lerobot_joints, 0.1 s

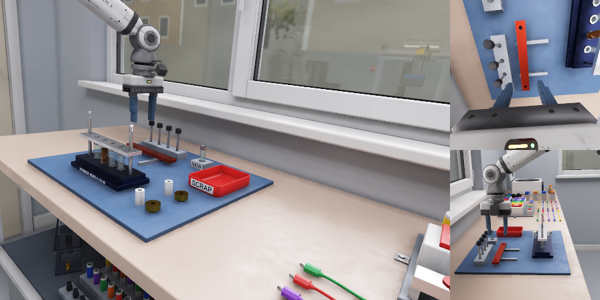R joints 13 31 89 1 60 -102, 626 -126 126, 1 1 -100, -100 2 -1, 52. Torso joints 429. Base. Camera 68 -847 284, 78 57 -26, 61 -79 10
{"j1.pos": 12.7, "j2.pos": 31.1, "j3.pos": 89.0, "j4.pos": 0.6, "j5.pos": 59.6, "j6.pos": -102.1, "grip.pos": 47, "t1.pos": 428.9, "forward.pos": 0.0, "left.pos": 0.0, "turn_left.pos": 0.0}

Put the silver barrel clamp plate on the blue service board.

{"j1.pos": 16.6, "j2.pos": 26.3, "j3.pos": 97.5, "j4.pos": 0.2, "j5.pos": 56.1, "j6.pos": -105.8, "grip.pos": 47, "t1.pos": 428.9, "forward.pos": 0.1, "left.pos": 0.0, "turn_left.pos": 0.0}
